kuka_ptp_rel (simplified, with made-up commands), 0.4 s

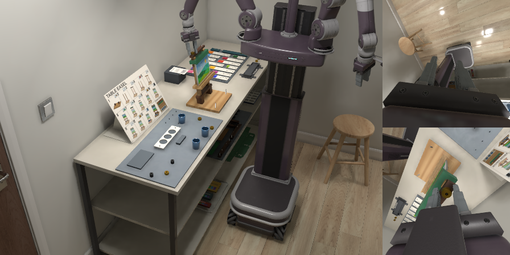R joints 93 27 31 97 0 35 -137, 41 -521 1146, 1 17 -99, 70 -71 -12, 31. L joints 47 6 27 123 -27 33 -142, 191 410 1224, -25 9 -96, 84 -47 -27, 40. Torso joints 978. Base. Camera 2085 365 2112, -76 -33 -56, -40 92 0

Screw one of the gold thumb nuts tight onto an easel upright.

R: PTP_REL {A1 -0.24, A2 -0.17, A3 0.10, A4 0.15, A5 -0.55, A6 -0.22, A7 -16.73}
